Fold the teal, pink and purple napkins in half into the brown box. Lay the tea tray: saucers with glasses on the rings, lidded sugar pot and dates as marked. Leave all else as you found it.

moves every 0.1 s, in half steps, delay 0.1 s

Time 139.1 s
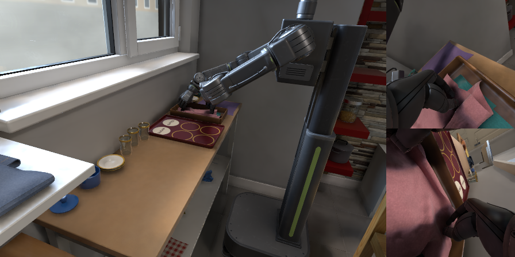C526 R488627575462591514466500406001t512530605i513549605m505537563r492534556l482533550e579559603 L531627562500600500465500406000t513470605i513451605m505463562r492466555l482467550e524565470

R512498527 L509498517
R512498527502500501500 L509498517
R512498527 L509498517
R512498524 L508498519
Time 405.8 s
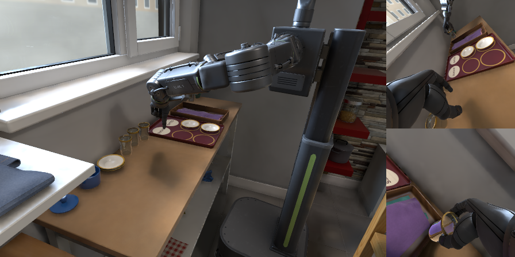C526 R500602584500600500403500523038t513514604i520564605m505565605r492535547l482535542e592546607 L474594449500600501517500402021t513484605i513437606m505463563r492466555l482467550e529528381

R504494410500494500500
R503494408498494499500
R503496408498492499500
R503496408e460508476
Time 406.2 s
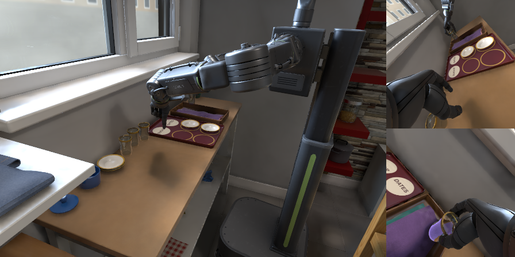C526 R501602570500600500402500519038t513514604i520564605m505565605r492535547l482535542e587548604 L474594449500600501517500402021t513484605i513437606m505463563r492466555l482467550e529528381

R503498408500494500500
R503500408500494500500
R500500409499494502500
R500500409499494502500
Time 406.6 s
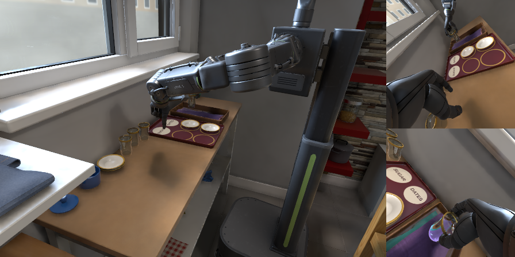C526 R501602556501600500401501516038t513514604i520564605m505565605r492535547l482535542e581550600 L474594449500600501517501402021t513484605i513437606m505463563r492466555l482467550e529528381

R500500409499494502500
R500502409500492500500e452512458
R500502409e450510456
R502502410500494500500e452508455
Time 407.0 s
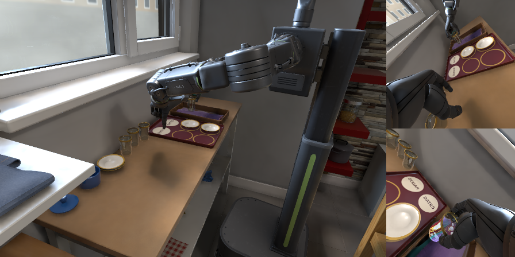C526 R500602540501600500401501512038t513514604i520564605m505565605r492535547l482535542e574552594 L474594449500600501517501402021t513484605i513437606m505463563r492466555l482467550e529528381

R501504414500494500500e452500455
R502508423e454490459
R501516437500496500500
R502522451
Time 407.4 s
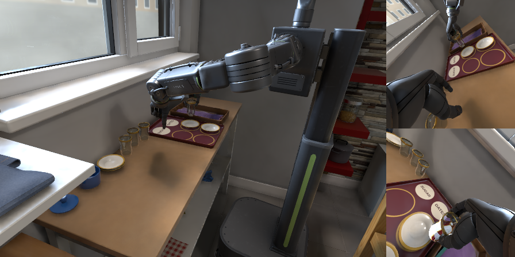C526 R500603529501600500401501510038t513514604i520564605m505565605r492535547l482535542e567552587 L474594449500600501517501402021t513484605i513437606m505463563r492466555l482467550e529528381

R503526467499498502500
R503528480
R501524488
R502518494
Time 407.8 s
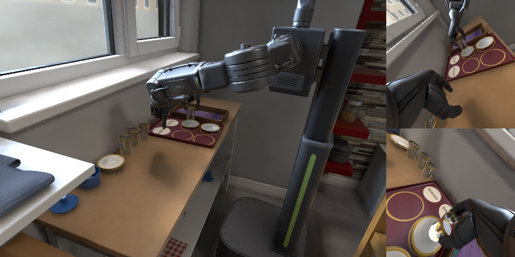C526 R500607523500600500400500509038t513514604i520564605m505565605r492535547l482535542e565554584 L474594449500600501517501402021t513484605i513437606m505463563r492466555l482467550e529528381

R502510497
hold
hold
hold
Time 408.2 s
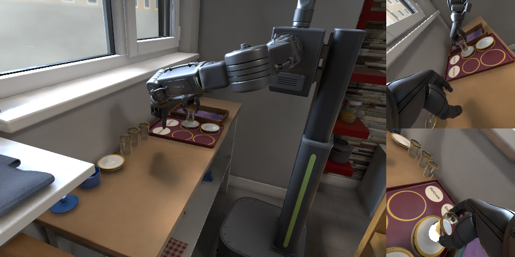C526 R500609523500600500400500509038t513514604i520564605m505565605r492535547l482535542e565555584 L474594449500600501517501402021t513484605i513437606m505463563r492466555l482467550e529528381

R503500500
R503504500
R503508500500500503500
R502512501
R502514501502500504500
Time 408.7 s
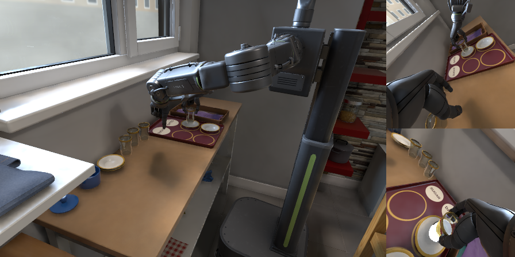C526 R500610523500600500400500509038t513514604i520564605m505565605r492535547l482535542e566556584 L474594449500600501517501402021t513484605i513437606m505463563r492466555l482467550e529528381

R502514501
R503512500500500503500
R503510500
R502510501
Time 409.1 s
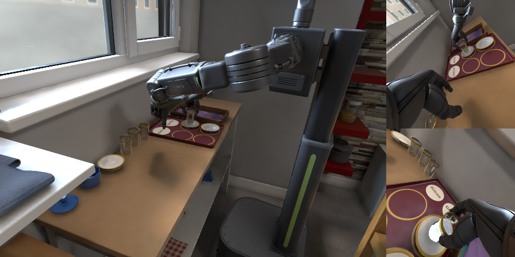C526 R499613523498600501400498509038t513514604i520564605m505565605r492535547l482535542e566557583 L474594449500600501517501402021t513484605i513437606m505463563r492466555l482467550e529528381

R502508501
R502508501
R503508500
R504508501
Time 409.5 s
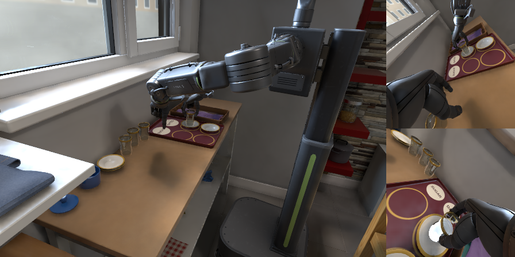C526 R499614523498600500400498509038t512514604i520564605m505565605r492535547l482535542e566558583 L474594449500600501517501402021t513484605i513437606m505463563r492466555l482467550e529528381

R503498500
hold
hold
hold
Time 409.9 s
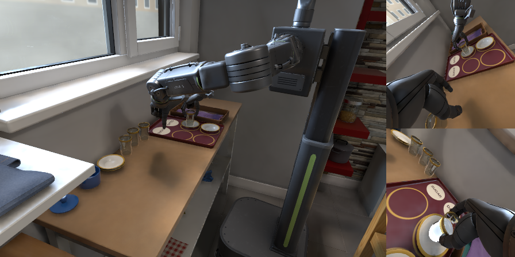C526 R499614523498600500400498509038t512514604i520564605m505565605r492535547l482535542e566558583 L474594449500600501517501402021t513484605i513437606m505463563r492466555l482467550e529528381

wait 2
R503498502t501506500i499497500m500497500r500501500
Rt500502500i500499500m500499500r500501500
Rt500499500i500501500m500501500r500499500
Rt500499500i500501500m500501500r500499500
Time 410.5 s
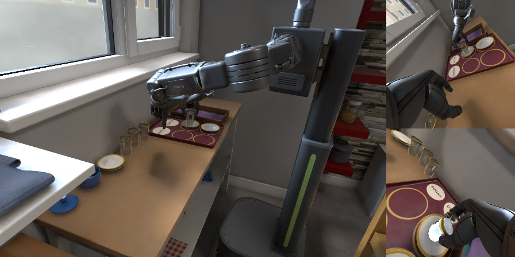C526 R499614523498600500400498509039t512513605i520565605m505565605r492536547l482535542e566558583 L474594449500600501517501402021t513484605i513437606m505463563r492466555l482467550e529528381

Rt500498500i500502500m500502500
Rt500498500i500503500m500503500
Rm500502500
Rr500500502l500499502
Rt500497500i500503500m500502500r500499505l500498504
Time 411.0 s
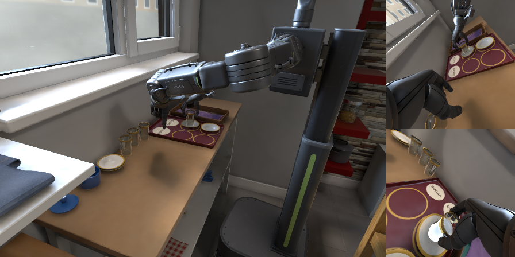C526 R499614523498600500400498509045t512511605i520568605m505568605r492535547l482535542e566558583 L474594449500600501517501402021t513484605i513437606m505463563r492466555l482467550e529528381

Rt500496500i500504500m500503500l500499503
Rm500503500l501499504
Rr500500502l501499503
Rt500497500i500503500m500503500l501499503
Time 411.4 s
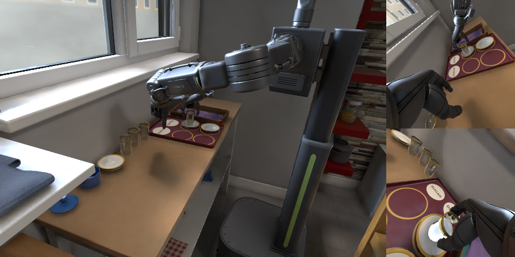C526 R499614523498600500400498509052t512507605i520572605m506571605r492534552l482533548e566558583 L474594449500600501517501402021t513484605i513437606m505463563r492466555l482467550e529528381

Rt500496500i500504500m500504500r500500502
Ri500503500
Rr500500502l500500501
Rt500496500i500503500m500503500
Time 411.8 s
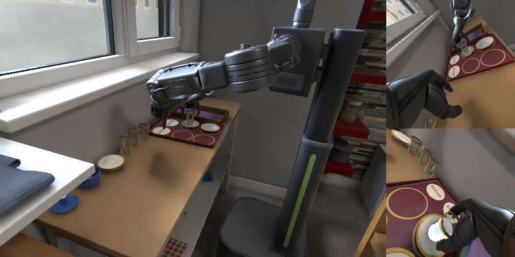C526 R499614523498600500400498509059t512503605i520576606m506575605r492534555l482533550e566558583 L474594449500600501517501402021t513484605i513437606m505463563r492466555l482467550e529528381

Rm500503500
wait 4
R503496500
R503490500i500501500m500501500
R503482500
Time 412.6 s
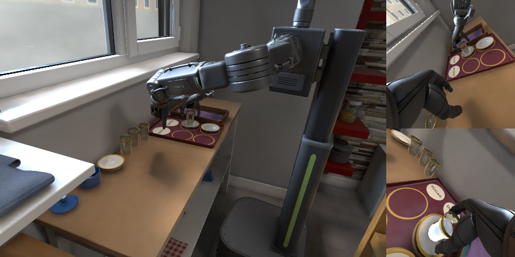C526 R499614523498600500400498509065t512500605i520578606m506578605r492534555l482533550e566558583 L474594449500600501517501402021t513484605i513437606m505463563r492466555l482467550e529528381

R504472501t501499500i500501500m500502500
R505464504500498497500
R505456509t500499500i500501500
R510450523500494497500t500499500
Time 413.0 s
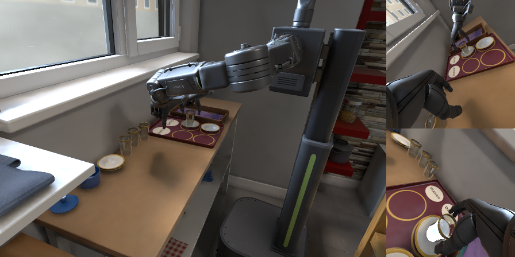C526 R500609523499600500400499509068t513499605i520579606m506580605r492534555l482533550e566556584 L474594449500600501517501402021t513484605i513437606m505463563r492466555l482467550e529528381

R519448540500490497500t500499500i500501500m500501500
R532448560498484499500e541456565
R543450579500480500500
R552458593500478500500
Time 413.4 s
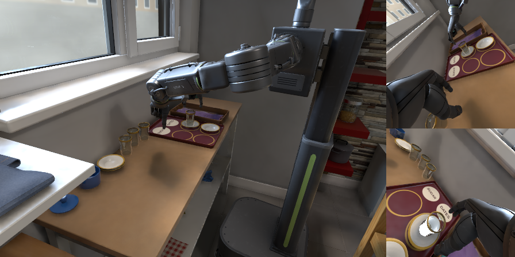C526 R503601530499600500400499502070t513498605i520580606m506581605r492534555l482533550e571550592 L474594449500600501517501402021t513484605i513437606m505463563r492466555l482467550e529528381

R561468601500478500500
R566478604500478500500
R570486605500480500500e610462570
R571490604500482500500
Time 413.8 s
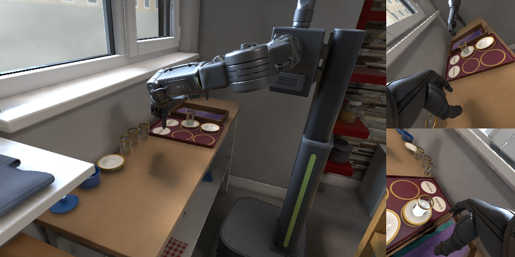C526 R512597546499600500401499490070t513498605i520580606m506581605r492534555l482533550e586544605 L474594449500600501517501402021t513484605i513437606m505463563r492466555l482467550e529528380

R573492605498482499500
R573494605500482497500
R572494606501482498500
R572494606500482500500
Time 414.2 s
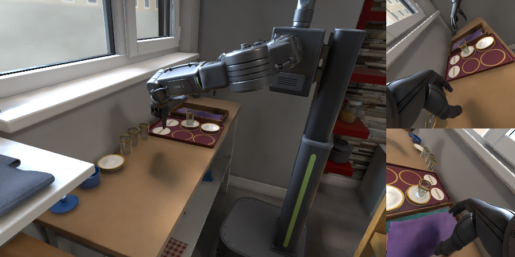C526 R524596564500600500402500479070t513498605i520580606m506581605r492534555l482533550e605539613 L474594449500600501517501402021t513484605i513437606m505463563r492466555l482467550e529528381

R572494606500482500500
R572494606500482500500
R570494605500482500500
R570494605500482500500
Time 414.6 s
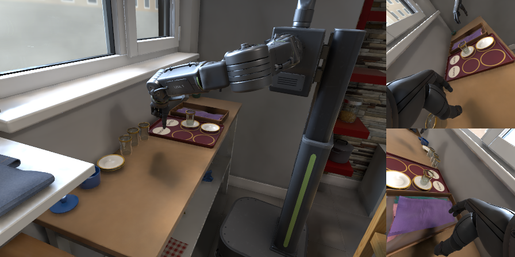C526 R534596578500600500404500471070t513498605i520580606m506581605r492534555l482533550e623534615 L474594449500600501517501402021t513484605i513437606m505463563r492466555l482467550e529528381

R571494604500482500500
R572492606500482500500
R571492604500482500500
R566494597500484500500
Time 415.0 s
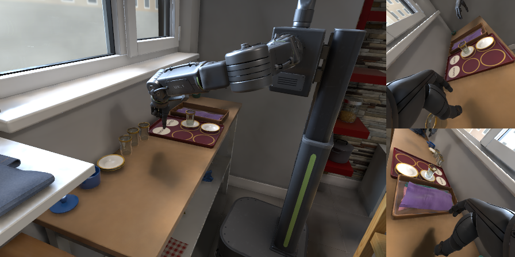C526 R544595595500600500407500462070t513498605i520580606m506581605r492534555l482533550e636531613 L474594449500600501517501402021t513484605i513437606m505463563r492466555l482467550e529528381

R560494585500484500500
R547496567500488500500
R534496547502490501500
R519498528
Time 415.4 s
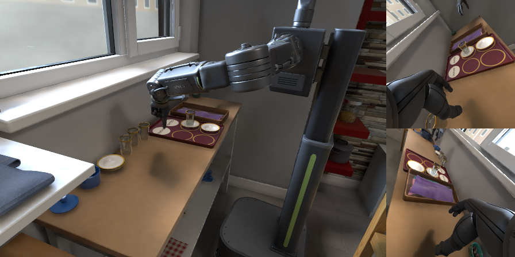C526 R552594606500600499410499456070t513498605i520580606m506581605r492534555l482533550e643530612 L474594449500600501517500402021t513484605i513437606m505463563r492466555l482467550e529528381

R510498513
hold
hold
hold
B500501500
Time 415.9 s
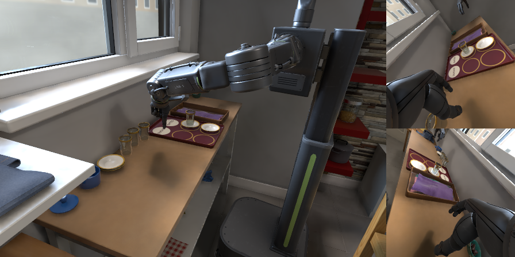C526 R553594608499600500411499455070t513498605i520580606m506581605r492534555l482533550e644530611 L474594449500600501517500402021t513484605i513437606m505463563r492466555l482467550e529528381

B500508504
B499521510
B498536518
R497494488501500498500 B497548523
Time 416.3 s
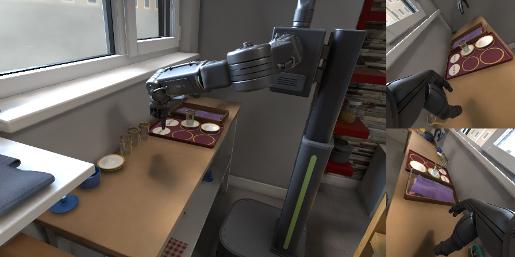C526 R547595601499600499412499452070t513498605i520580606m506581605r492534555l482533550e637530605 L472594440500600500520500402021t513484605i513437606m505463563r492466555l482467550e529528371

B496555527
B496558528
B497555527
B497547523
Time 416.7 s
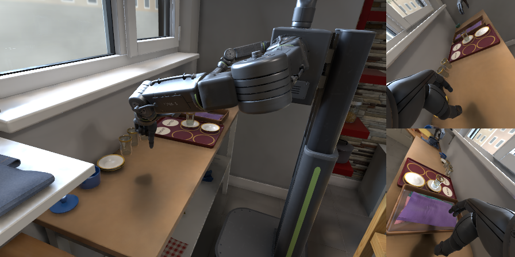C526 R526594569500600500417500445070t513498605i520580606m506581605r492534555l482533550e618530585 L465594402500600501529501404021t513484605i513437606m505463563r492466555l482467550e528528344

B498536518
B499522511
hold
hold
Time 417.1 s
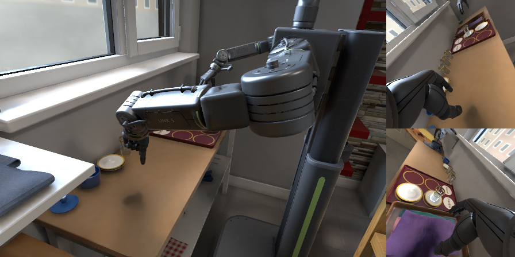C526 R521594559500600500418500443070t513498605i520580606m506581605r492534555l482533550e610530576 L464595391500600501531501405021t513484605i513437606m505463563r492466555l482467550e529528331

hold
hold
hold
hold
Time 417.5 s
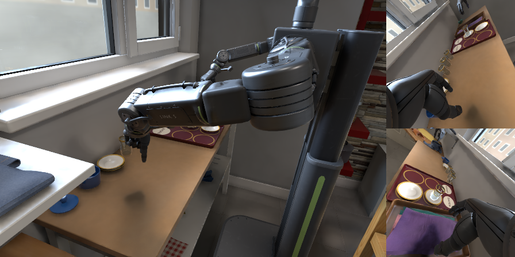C526 R521594561500600500418500443070t513498605i520580606m506581605r492534555l482533550e610530577 L465594392500600500531500405021t513484605i513437606m505463563r492466555l482467550e529528332

hold
hold
hold
Lt500501500i500498500
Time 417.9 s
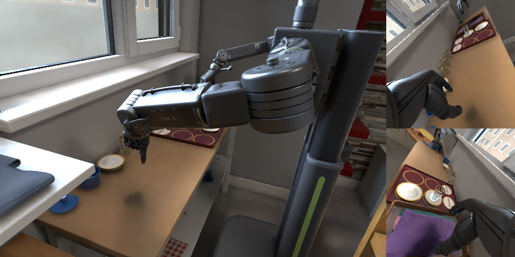C526 R521594560500600500418500443070t513498605i520580606m506581605r492534555l482533550e610530576 L464594392500600501531500405021t513484605i513437606m505463563r492466555l482467550e529528332

Lt499510501i500488499m499498507r500500503
Lt499527498i502473495m498483526r499496520l501501508
Lt499538490i504465490m498451533r496471539l498489530
Lt500535485i504469488m499432519r495436533l494455536
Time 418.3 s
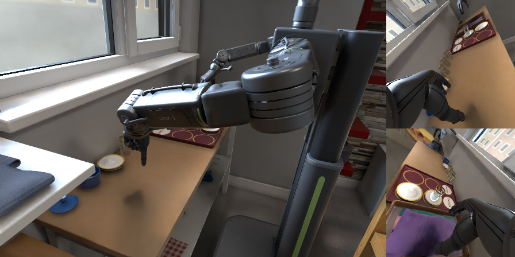C526 R521594560500600500418500443070t513498605i520580606m506581605r492534555l482533550e610530576 L464594392500600501531500405067t512508603i514412601m504446590r491461578l483468562e529528332

Lt499522486i503478488m500447503r496430512l489430512
Lt501510491r501452493
Lm500489495r503480491l497470482
Lr502493495l501491491
